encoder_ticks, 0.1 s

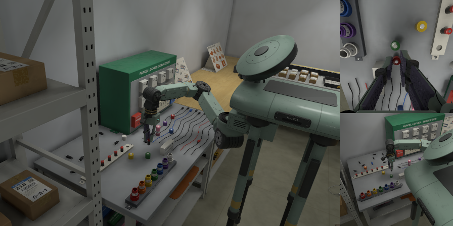R joints 47 105 -74 119 -69 96 -15, 612 106 123, 1 0 -100, 100 0 1, 14. Torso joints 592. Base. Camera -9 1142 857, 40 -81 -43, -88 -48 8
2584,3248,1211,3399,1261,3143,1877,14,592,0,0,2048

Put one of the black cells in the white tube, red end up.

2616,3260,1257,3487,1312,3137,1944,11,591,0,0,2048
